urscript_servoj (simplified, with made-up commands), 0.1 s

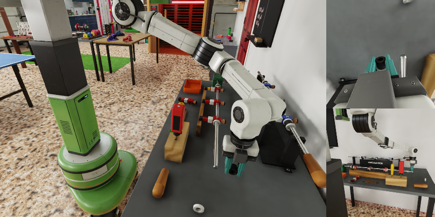R joints 0 68 93 57 -73 -76 31, 811 -323 890, 0 0 -100, -100 0 0, 27. Torso joints 544. Base. Camera 693 -783 1366, -23 83 -50, 97 26 0
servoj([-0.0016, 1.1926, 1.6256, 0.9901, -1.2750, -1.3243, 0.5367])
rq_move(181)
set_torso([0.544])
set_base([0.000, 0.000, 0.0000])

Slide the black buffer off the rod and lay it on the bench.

servoj([-0.0975, 1.1566, 1.6427, 1.0095, -1.2465, -1.2990, 0.6008])
rq_move(210)
